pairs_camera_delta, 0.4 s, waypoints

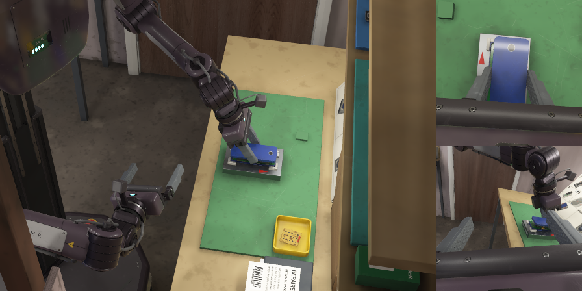R -142 56 1561, 32 -64 70, 91 1 -41, 110. L 91 12 1747, 45 66 60, -15 72 -67, 51. Base. Camera 1369, 3 -67 -74

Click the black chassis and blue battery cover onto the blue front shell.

R: position x=+0 y=+1 z=+0 rotation rx=+0.1 ry=+0.0 rz=+0.0 | L: position x=+2 y=+1 z=+16 rotation rx=+0.2 ry=-0.1 rz=-0.2 grip=-8 | base forward=+0 left=+0 turn_left=+0.0
